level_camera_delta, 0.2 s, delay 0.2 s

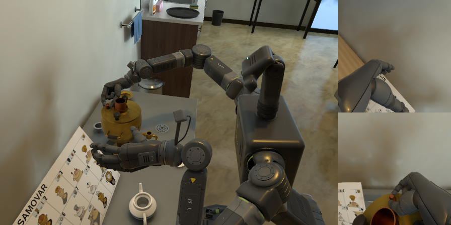R -232 645 905, -21 67 -71, -96 0 28, 5, tips 15 33 124, 15 62 125, 6 45 65, -10 42 57, -22 41 52. L -115 456 487, -65 24 72, 74 1 67, 96, tips 15 12 123, 21 -106 124, 4 -106 125, -13 -107 122, -28 -104 102. Base. Camera 921, 4 60 80, 100 -6 0

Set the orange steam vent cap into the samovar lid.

R501503500500500500495t501507498i501493498m500499501r500500500l501499501 L500500500 B500500500
